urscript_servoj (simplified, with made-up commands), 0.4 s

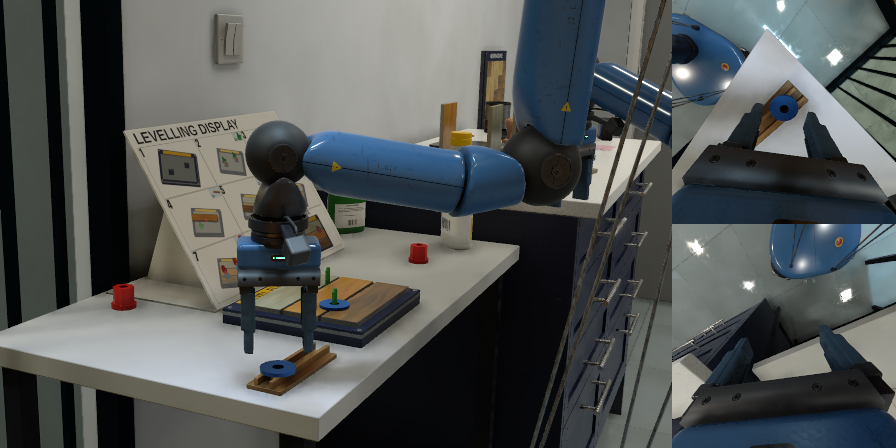R joints 5 -23 136 0 -113 -5, 279 -233 1025, 0 0 -100, 0 100 0, 94. L joints 53 -4 103 0 -100 -95, 279 482 938, 0 -1 -100, 67 74 0, 59. Torso joints 845. Base. Camera -417 1165 1290, 65 -73 -21, -74 -67 2
right: servoj([0.0877, -0.4021, 2.3657, -0.0002, -1.9639, -0.0878])
right: rq_move(0)
left: servoj([0.9320, -0.0618, 1.7995, 0.0025, -1.7426, -1.6651])
left: rq_move(96)
set_torso([0.845])
set_base([0.000, 0.000, 0.0000])

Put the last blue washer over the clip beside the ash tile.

left: servoj([0.9294, -0.0636, 1.7786, 0.0005, -1.7192, -1.6631])
